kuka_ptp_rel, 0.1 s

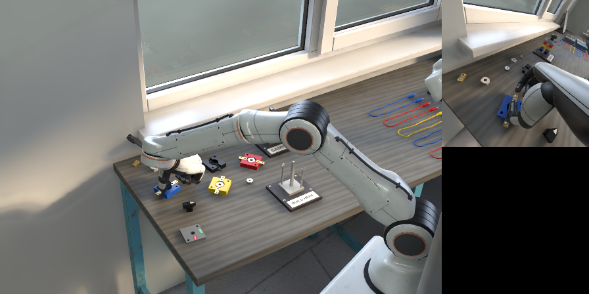R joints -22 45 74 -67 82 112, 764 115 11, 27 0 -96, 2 -100 1, 16, tips 25 40 155, 24 93 156, 9 63 101, -14 57 88, -30 56 81. Torso joints 348. Base. Camera -245 1021 1128, 54 -60 -59, -74 -67 0

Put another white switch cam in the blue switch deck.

GRIP(16.1)
SET_middle({middle_x 0.0, middle_y -0.4, middle_z 1.0})
